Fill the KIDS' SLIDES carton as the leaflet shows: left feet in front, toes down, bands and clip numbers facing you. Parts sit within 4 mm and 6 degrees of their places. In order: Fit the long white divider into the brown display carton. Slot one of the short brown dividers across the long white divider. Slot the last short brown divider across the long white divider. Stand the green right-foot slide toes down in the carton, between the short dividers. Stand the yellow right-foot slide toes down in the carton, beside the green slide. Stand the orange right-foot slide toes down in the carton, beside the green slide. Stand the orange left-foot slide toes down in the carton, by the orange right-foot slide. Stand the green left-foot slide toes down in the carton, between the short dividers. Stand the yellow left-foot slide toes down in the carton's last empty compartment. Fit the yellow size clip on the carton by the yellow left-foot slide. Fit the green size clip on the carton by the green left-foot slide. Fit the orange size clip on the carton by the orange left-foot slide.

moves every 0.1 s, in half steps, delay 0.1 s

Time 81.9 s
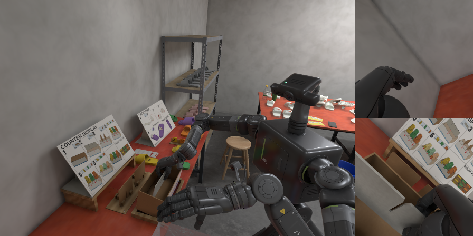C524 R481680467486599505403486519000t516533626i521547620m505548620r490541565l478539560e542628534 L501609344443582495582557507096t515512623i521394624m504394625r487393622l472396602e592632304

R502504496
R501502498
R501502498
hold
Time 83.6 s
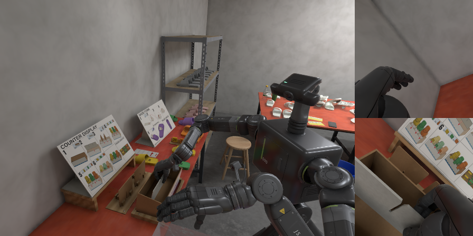C524 R479685467493600502402493519000t515533626i521547620m505548620r490541565l478539560e541630533 L501609344443582495582557507096t515512623i521394624m504394625r487393622l472396602e592632304

R500510500
R500510500
R500508500
R499508502
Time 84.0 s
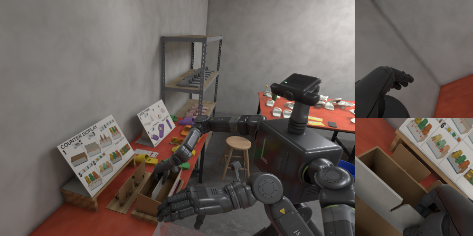C524 R478688467493600502402493519000t515533626i521547620m505548620r490541565l478539560e541631532 L501609344443582495582557507096t515512623i521394624m504394625r487393622l472396602e592632304

R499510502
R499510502
R500510500
R500508500
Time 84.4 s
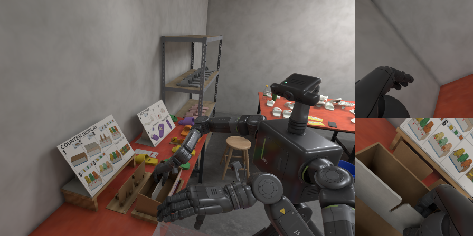C524 R478690467493600502402493519000t515533626i521547620m505548620r490541565l478539560e541632532 L501609344443582495582557507096t515512623i521394624m504394625r487393622l472396602e592632304

R501510503e498498499
R501510503
R499510502
R499508502
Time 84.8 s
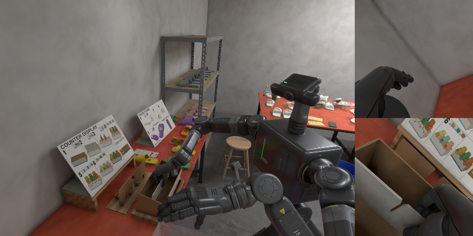C524 R478692467493600502402493519000t515533626i521547620m505548620r490541565l478539560e541632531 L501609344443582495582557507096t515512623i521394624m504394625r487393622l472396602e592632304

R499508502
R501508503
R501510503
R499510502
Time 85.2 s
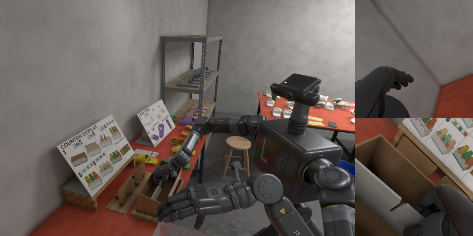C524 R477695467493600502402493519000t515533626i521547620m505548620r490541565l478539560e541633531 L501609344443582495582557507096t515512623i521394624m504394625r487393622l472396602e592632304

R499508502
R500504500
R502502501
hold
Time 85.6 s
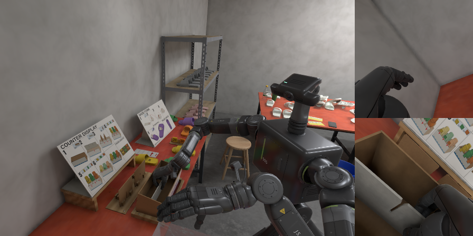C524 R477696467493600502402493519000t515533626i521547620m505548620r490541565l478539560e541634531 L501609344443582495582557507096t515512623i521394624m504394625r487393622l472396602e592632304

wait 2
R504500502
R504498500
R507498499
R510498498
R512500499
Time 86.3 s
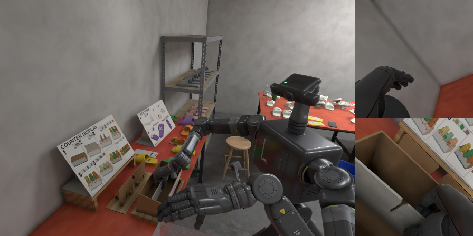C524 R478696467493600502402493519000t515533626i521547620m505548620r490541565l478539560e541634531 L501609344443582495582557507096t515512623i521394624m504394625r487393622l472396602e592632304

R510498498500502500500
R510498498
R512500499500502500500
R512498499
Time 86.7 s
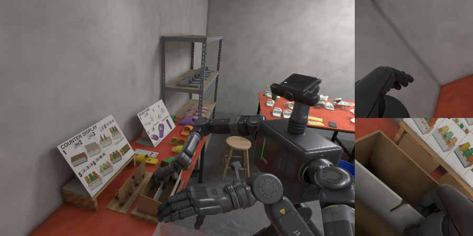C524 R479696467493600502402493521000t515533626i521547621m505548620r490541565l478539560e541634531 L501609344443582495582557507096t515512623i521394624m504394625r487393622l472396602e592632304

R510498498
R507498499500502500500
R507500499
hold
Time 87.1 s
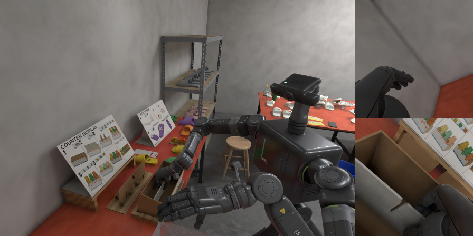C524 R480696466493600502403493522000t515533626i521547621m505548620r490541565l478539560e541634531 L501609344443582495582557507096t515512623i521394624m504394625r487393622l472396602e592632304

hold
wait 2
R502502501499498497500
R497504501499498493500
R495506502498500490500
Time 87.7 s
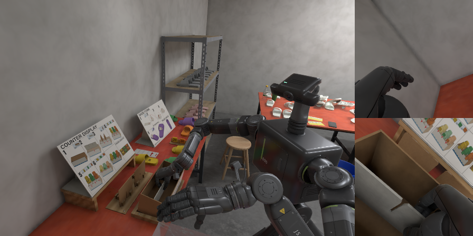C524 R480696466494600502402494521000t515534626i521548621m505548620r490541565l478539560e541634531 L501609344443582495582557507096t515512623i521394624m504394625r487393622l472396602e592632304

R495506502496500489500
R495506502494500489500
R495506502494500489500
R496506500496498489500
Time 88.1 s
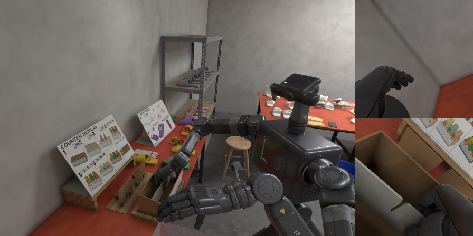C524 R479698467502600499402502522000t515534626i521548621m505548620r490541565l478539560e541634530 L501609344443582495582557507096t515512623i521394624m504394625r487393622l472396602e592632304

R496504500498498490500
R496504500497500492500
R496502500499500493500
R497502501498500495500
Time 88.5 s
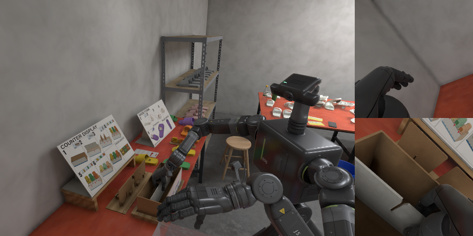C524 R478699467509600497403509522000t515534626i521548621m505548620r490541565l478539560e540634529 L501609344443582495582557507096t515512623i521394624m504394625r487393622l472396602e592632304

R497500501498500495500
hold
hold
R500498500
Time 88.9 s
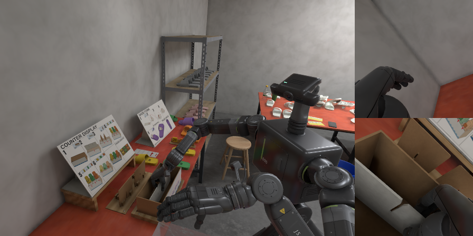C524 R477699467512599496403513522000t515533626i521547620m505548620r490541565l478539560e540634529 L501609344443582495582557507096t515512623i521394624m504394625r487393622l472396602e592632304

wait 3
Rt500504499i500497498
Rt500501500i500499500
Rt500499500i500501500
Rt500499500i500501500m500502500
Rt500498500i500502500m500503500
Rt500498499i500503500m500503500
Rt500494499i500508502m500507502
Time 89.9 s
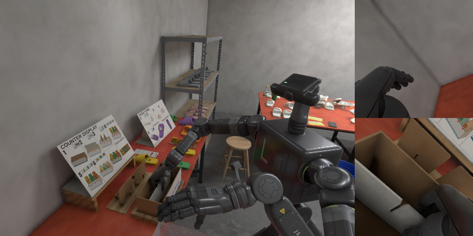C524 R477699467512599496403513522005t515530626i521549621m505551620r490541565l478539560e540634529 L501609344443582495582557507096t515512623i521394624m504394625r487393622l472396602e592632304

Rt500492499i501516504m500514504r500500501
Rt500495499i502515504m501513504
Rt500499499m501509503r500499501
Ri502504501m501504502
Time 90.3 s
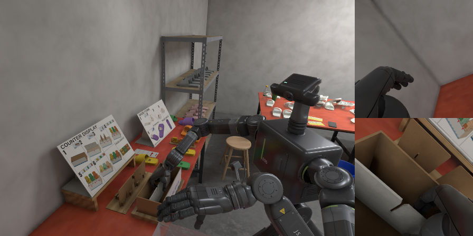C524 R477699467512599496403513522025t515524625i522565625m505564624r490541566l478539560e540634529 L501609344443582495582557507096t515512623i521394624m504394625r487393622l472396602e592632304

Rm501503501
Rt500501500
R502494501i500501500m501502500
R502490501
R502484501
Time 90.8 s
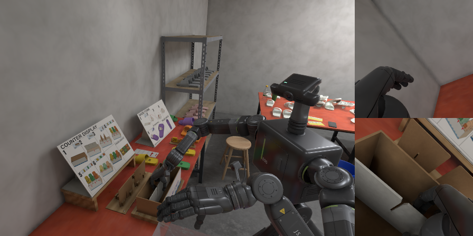C524 R477699467512599496403512522026t515526625i523567625m507567625r490540566l478539560e540634529 L501609344443582495582557507096t515512623i521394624m504394625r487393622l472396602e592632304

R501478503e498484504
R501468503
R502458501
R503448499
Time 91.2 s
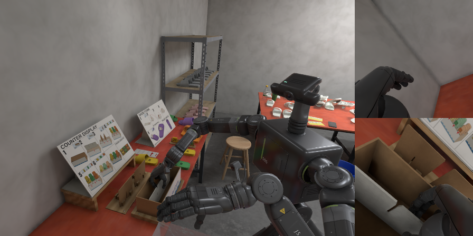C524 R477693467512599496403512522026t515526625i523567625m507568625r490540566l478539560e540630530 L501609344443582495582557507096t515512623i521394624m504394625r487393622l472396602e593632304

R502440501
R500436509
R499436517
R495440535
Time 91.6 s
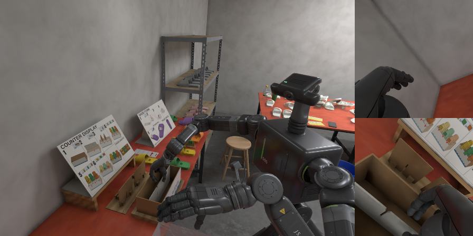C524 R477680469512599496403512522026t515526625i523567625m507568625r490540566l478539560e540626532 L501609344443582495582557507096t515512623i521394624m504394625r487393622l472396602e593632304

R491448551
R481458573501502503500e523472536
R470472583502504505500
R455484587503504508500
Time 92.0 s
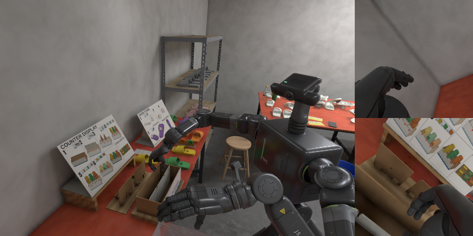C524 R473672482510599496403510523026t515526625i523567625m507568625r490540566l478539560e544621539 L501609344443582495582557507096t515512623i521394624m504394625r487393622l472396602e593632304

R442498582503506508500
R433512573503508508500
R426520568504508511500
R431526557504508511500
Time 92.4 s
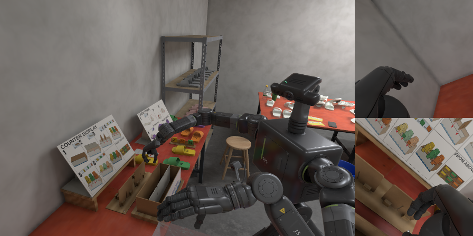C524 R459674498504600498404505528026t515526625i523567625m507568625r490540566l478539560e545622540 L501609344443582495582557507096t515512623i521394624m504394625r487393622l472396602e593632304

R438526547504508511500
R452524536503506508500
R465520524501504507500
R482510512e492498492
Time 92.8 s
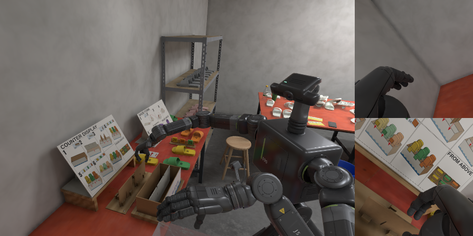C524 R448679506499600500405499532026t515526625i523567625m507568625r490540566l478539560e542624536 L501609344443582495582557507096t515512623i521394624m504394625r487393622l472396602e593632304

Re495498496
hold
R503498499
hold
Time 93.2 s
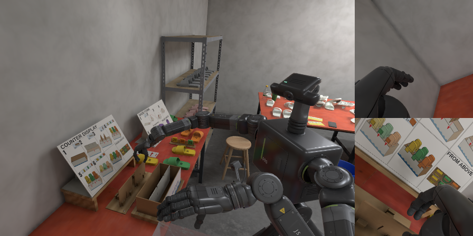C524 R447680507498600500405498532026t515526625i523567625m507568625r490540566l478539560e542624535 L501609344443582495582557507096t515512623i521394624m504394625r487393622l472396602e593632304

R503502499502502501500t500506500i500496500m500495500
R504510500503502503500
R505520498
R507526499501500503500t500503499i500499500m500499500
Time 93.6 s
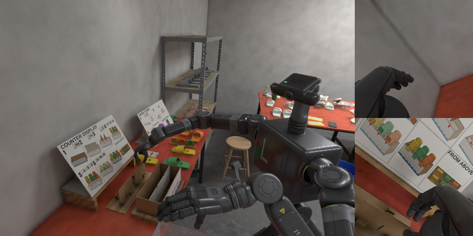C524 R447682507497600501406497533017t515531625i523563625m507563625r490540566l478539560e542625535 L501609344443582495582557507096t515512623i521394624m504394625r487393622l472396602e593632304

R505526498501500503500t501507498i500497499m499497499r500500498l501500498
R503522499t500501500i500501500m499500500r500501500l501500500
R502514501t500504499i500499500m500498499r500500499l501500499
Rt500506498i500497500m500497499r500500498l500500498
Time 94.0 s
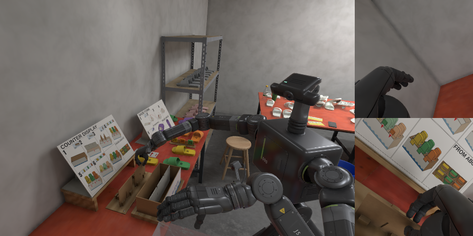C524 R448687506496600502406496533013t515535624i523563625m506562625r490540565l479539559e542627535 L501609344443582495582557507096t515512623i521394624m504394625r487393622l472396602e593632304

Rt500497501i500499501m500500501r500500501l500500501
Rm500501501l500500501
hold
hold
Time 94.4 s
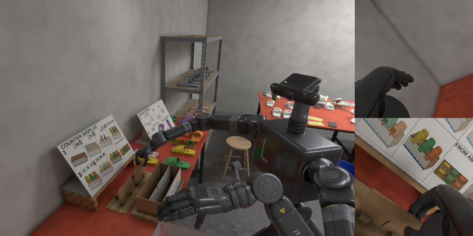C524 R448688507496600502406496533014t515533625i523562626m506562625r490540566l479539559e542627535 L501609344443582495582557507096t515512623i521394624m504394625r487393622l472396602e593632304

Rt500507500i498497500m499497501
Rt501509499i498493498m499494498
Rt501510498m499493497
Rt501508498i499493498m499493497
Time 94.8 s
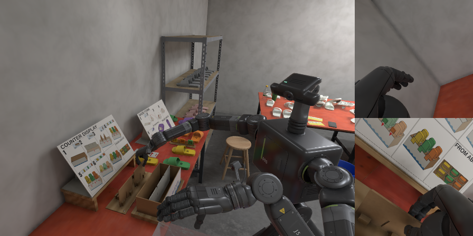C524 R448687507496600502406496533002t516540624i522556624m505557624r490540566l479539559e542627535 L501609344443582495582557507096t515512623i521394624m504394625r487393622l472396602e593632304

Rt501507498i499494498m499494497
Rt501510497i499493498m499494497
Rt501514495i499493497m500494496
Rm500494496
Rt501515494i500493497
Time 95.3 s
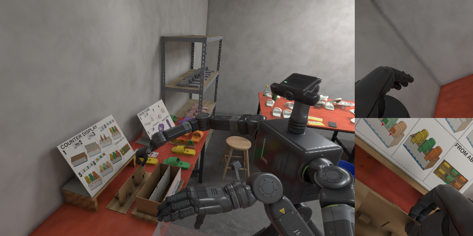C524 R448687507496600502406496533000t515541624i521554624m503554622r490540566l479539559e542627535 L501609344443582495582557507096t515512623i521394624m504394625r487393622l472396602e593632304

Rt502516493
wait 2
R501486498
R501474498
R502458501
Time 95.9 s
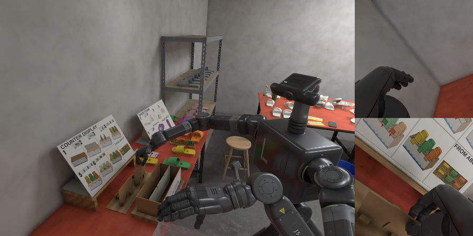C524 R448685506496600502406496533000t516542623i521555624m503555622r490540566l479539559e542627535 L501609344443582495582557507096t515512623i521394624m504394625r487393622l472396602e593632304

R502450501
R503440499e498472505
R507434494497496497500
R516430489492488492500
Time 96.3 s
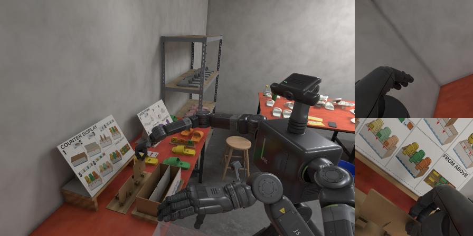C524 R448674506497600501405496532000t516542623i521555624m503554622r490540566l479539559e543622537 L501609344443582495582557507096t515512623i521394624m504394625r487393622l472396602e593632304

R525432483490478489500
R534436473489466486500
R541442466488456484500
R545450463489446486500
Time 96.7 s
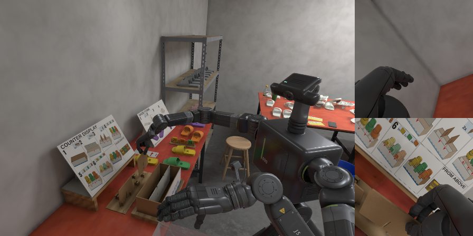C524 R455661501507600494401507510000t516542623i521555624m503554622r490540566l479539559e545617540 L501609344443582495582557506096t515512623i521394624m504394625r487393622l472396602e593632304

R547458462491440490500
R547468464495438496500
R542476464498436499500
R540484468501436503500e508496508
